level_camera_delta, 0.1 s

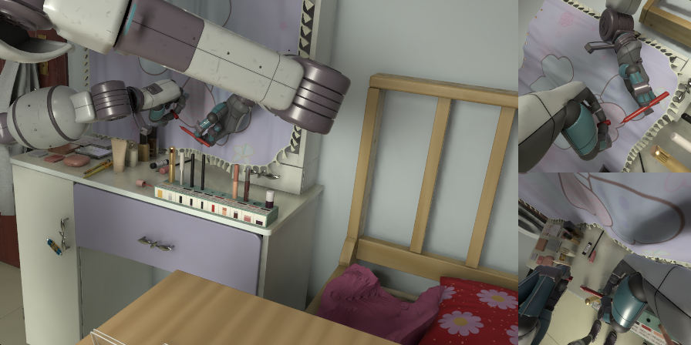R -141 393 1370, -74 54 -40, 10 67 74, 0, tips 24 45 133, 27 68 135, 9 56 79. L -211 343 1429, 14 64 76, -58 67 -46, 0, tips 25 -45 133, 27 -71 136, 9 -56 78. Base. Camera 551, 3 33 94, 100 -8 0

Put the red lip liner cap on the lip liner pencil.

R500503503507507514500t501508497i501492495m500500500 L505503498501500498501t500494497i501508496m500500500 B500500500
